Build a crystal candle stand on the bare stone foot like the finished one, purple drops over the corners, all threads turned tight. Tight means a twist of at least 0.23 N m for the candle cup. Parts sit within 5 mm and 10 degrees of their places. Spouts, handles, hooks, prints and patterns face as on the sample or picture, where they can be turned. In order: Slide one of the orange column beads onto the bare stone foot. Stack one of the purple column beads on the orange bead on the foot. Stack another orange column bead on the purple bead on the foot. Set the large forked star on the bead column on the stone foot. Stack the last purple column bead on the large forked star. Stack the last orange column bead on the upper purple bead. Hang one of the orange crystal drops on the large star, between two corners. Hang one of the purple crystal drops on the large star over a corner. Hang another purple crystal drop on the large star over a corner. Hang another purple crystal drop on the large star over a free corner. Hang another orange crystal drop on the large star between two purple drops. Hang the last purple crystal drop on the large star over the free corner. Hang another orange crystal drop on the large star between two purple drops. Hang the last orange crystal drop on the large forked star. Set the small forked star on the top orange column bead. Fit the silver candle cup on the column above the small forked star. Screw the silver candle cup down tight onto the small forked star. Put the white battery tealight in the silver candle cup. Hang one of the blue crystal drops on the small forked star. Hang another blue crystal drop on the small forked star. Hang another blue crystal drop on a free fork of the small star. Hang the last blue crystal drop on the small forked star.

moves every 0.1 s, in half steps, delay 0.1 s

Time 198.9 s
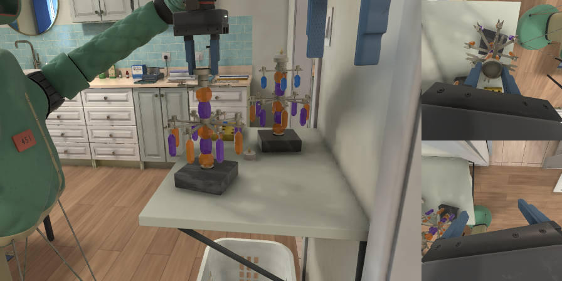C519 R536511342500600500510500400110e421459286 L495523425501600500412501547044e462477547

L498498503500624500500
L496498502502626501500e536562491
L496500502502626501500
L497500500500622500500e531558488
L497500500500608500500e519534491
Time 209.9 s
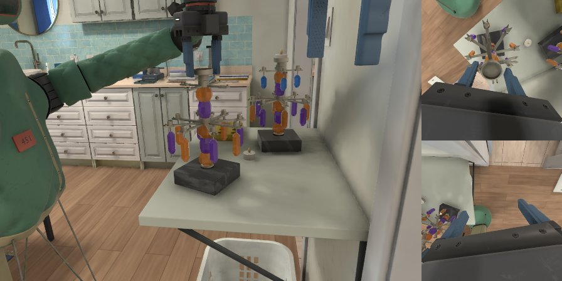C519 R536511342500600500510500400110e421459286 L495524426500600500584500554058e474501546

L498468503497482498500
L492456514495466497500
L485456531493452495500e463446535
L474468553492438494500e441432566
L468488573490432493497e435454584
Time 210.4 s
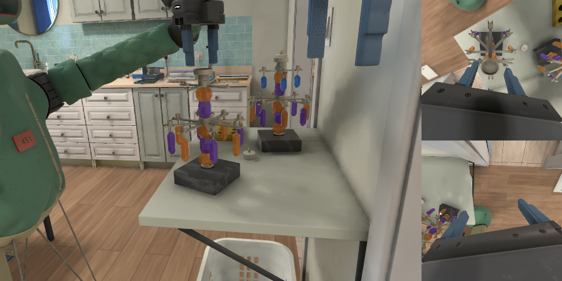C519 R536511342500600500510500400110e421458286 L493516430503600497566500575058e466489554

L470506577486426495500e446490586
L480514572485420497500e450502580
L491522560484418498500e457506567
L498528548483418500500e462508556
L505532541480418500500e468514551
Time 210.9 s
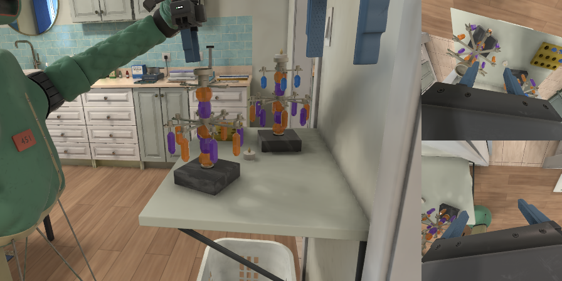C519 R536511342500600500510500400110e421459286 L488519445511599491511508599055e454487571

L512536535480420500500e473518545
L519542531479420502500e480520535
L527548524478420504500e486524530
L534554517475420504500e493526524
L538560512474422506500e499530519
